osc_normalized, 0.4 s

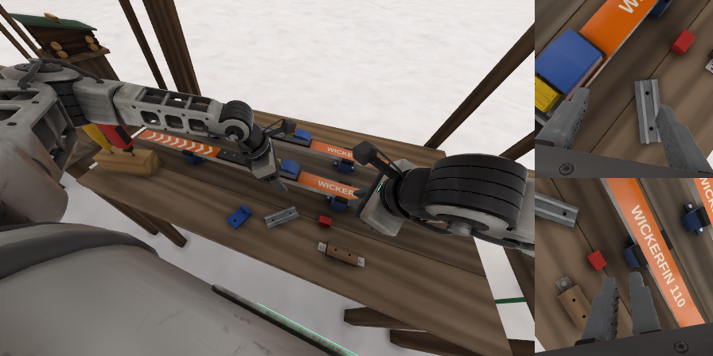R 371 -69 192, 45 22 -87, 88 -25 39, 13. L 407 116 133, 22 -40 -89, -88 -48 -1, 66. Base. Head 23 52. Camera 110 29 519, 57 24 -78, 39 -92 0

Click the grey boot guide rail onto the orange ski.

[0.000, 0.000, 0.000, 0.000, 0.000, 0.000, 0.77, -0.235, -0.136, -0.325, -0.034, -0.020, 0.373, -0.19, 0.000, 0.000, 0.000, 0.000, 0.000]
